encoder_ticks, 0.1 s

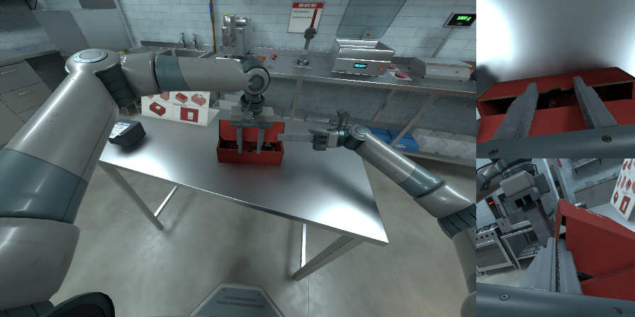R joints 53 49 -53 96 -31 55 -49, 605 -113 138, -2 100 -3, 88 0 -48, 2. L joints 103 16 -95 98 99 -86 82, 584 -3 91, 5 0 -100, -1 100 0, 56. Torso joints 660. Base. Head 4 45. Camera 137 4 487, 71 5 -71, 8 -100 0
2650,2607,1446,3137,1692,2673,1488,2,3216,2229,964,3160,3172,1068,2976,56,660,0,0,2048,2097,2557

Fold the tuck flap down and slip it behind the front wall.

2649,2606,1447,3137,1691,2673,1484,0,3212,2229,961,3159,3167,1071,2976,56,659,0,0,2048,2097,2557
